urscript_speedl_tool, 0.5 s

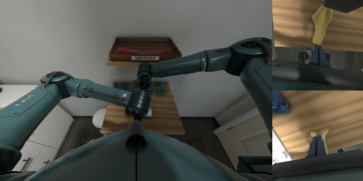R 34 434 341, -2 99 16, 99 4 -16, 2. L 14 433 216, 1 96 27, 99 3 -16, 2. Base. Head 0 48. Camera 596, 0 74 67, 100 0 0

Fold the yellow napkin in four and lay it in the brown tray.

speedl(in_tool([-0.009, 0.049, -0.055, 0.06, -0.02, 0.63]), a=5) # right
rq_move(248) # right
speedl(in_tool([0.011, -0.025, -0.047, -0.03, 0.05, 0.62]), a=5) # left
rq_move(248) # left
set_base([0.000, 0.000, 0.000])
set_head([0.00, 0.00])
